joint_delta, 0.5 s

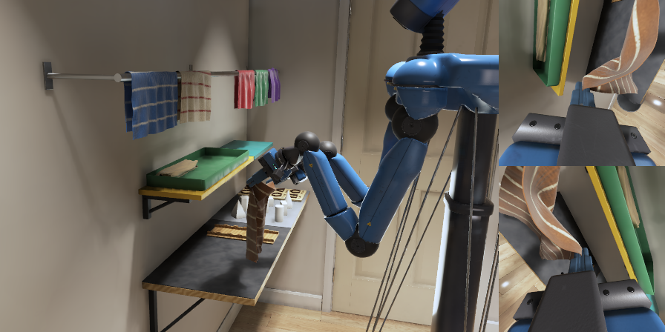R joints -27 1 139 -15 -84 -55, 511 -58 1064, 83 14 -54, 55 -30 77, 2. L joints -13 12 140 0 -100 -80, 537 114 1112, 78 -17 -61, -62 -4 -78, 2. Torso joints 667. Base. Camera 213 1439 1468, 24 -95 -22, -97 -25 2

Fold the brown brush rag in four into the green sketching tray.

R545595474530395275498 L467474504431504531498
